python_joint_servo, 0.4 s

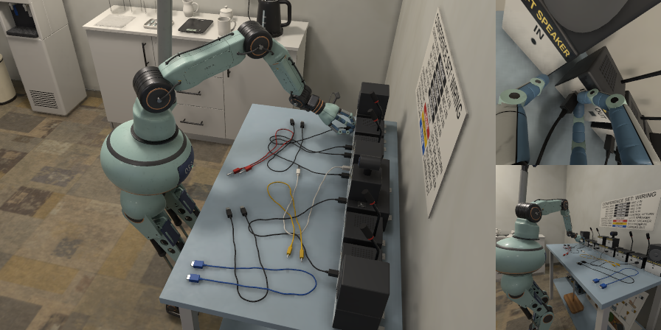R joints -38 61 82 56 -41 33, 638 371 49, 87 4 -49, 24 -90 36, 36, tips 0 -59 150, 6 3 141, -10 6 143. Torso joints 285. Base. Camera 597 -1158 1027, -20 76 -62, 97 25 0
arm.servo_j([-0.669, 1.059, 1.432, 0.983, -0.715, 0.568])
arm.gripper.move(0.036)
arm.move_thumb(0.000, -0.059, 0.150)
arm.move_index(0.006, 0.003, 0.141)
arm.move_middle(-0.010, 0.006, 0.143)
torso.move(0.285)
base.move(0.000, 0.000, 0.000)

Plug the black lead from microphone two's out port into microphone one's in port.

arm.servo_j([-0.669, 1.063, 1.422, 0.989, -0.712, 0.560])
arm.gripper.move(0.030)
arm.move_thumb(0.000, -0.048, 0.148)
arm.move_index(-0.009, -0.005, 0.135)
arm.move_middle(0.009, -0.006, 0.134)
